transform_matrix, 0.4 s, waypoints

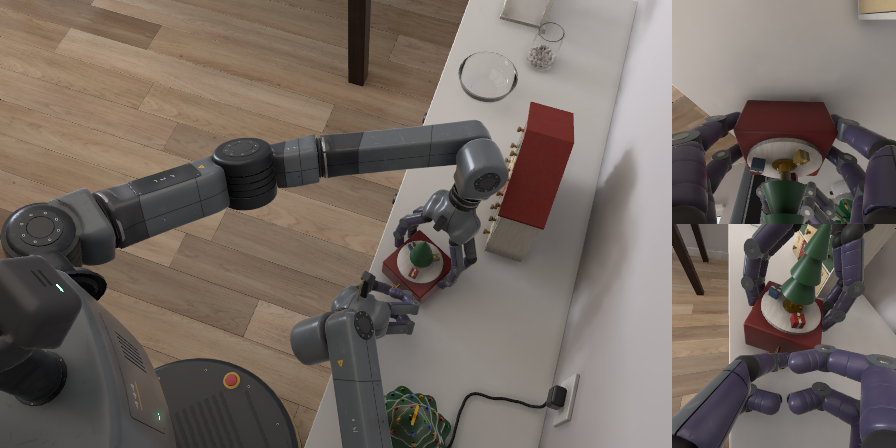R 597 34 46, 72 25 -65, 52 -82 26, 0, tips 1 3 175, 22 14 130, -22 13 129, -22 -13 129. L 696 79 45, -37 -12 -92, 31 -95 0, 103, tips 22 63 176, 22 -60 176, -22 -60 176, -22 63 176. Camera 330 -316 1289, 16 40 -90, 91 -42 -2
right matrix: 0.464 0.515 0.720 0.597 0.521 -0.817 0.249 0.034 0.716 0.259 -0.648 0.046; gripper: 0.000; thumb: 0.001 0.003 0.175; index: 0.022 0.014 0.130; middle: -0.022 0.013 0.129; ring: -0.022 -0.013 0.129
left matrix: 0.877 0.305 -0.371 0.696 0.281 -0.952 -0.120 0.079 -0.390 0.001 -0.921 0.045; gripper: 0.103; thumb: 0.022 0.063 0.176; index: 0.022 -0.060 0.176; middle: -0.022 -0.060 0.176; ring: -0.022 0.063 0.176

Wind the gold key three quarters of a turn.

right matrix: 0.465 0.522 0.715 0.592 0.519 -0.815 0.257 0.036 0.717 0.252 -0.650 0.050; thumb: 0.000 0.000 0.176; index: 0.022 0.014 0.131; middle: -0.022 0.013 0.130; ring: -0.022 -0.013 0.130
left matrix: 0.880 0.293 -0.375 0.696 0.269 -0.956 -0.116 0.079 -0.392 0.001 -0.920 0.045; gripper: 0.089; thumb: 0.022 0.035 0.175; index: 0.022 -0.015 0.169; middle: -0.022 -0.015 0.169; ring: -0.022 0.015 0.169
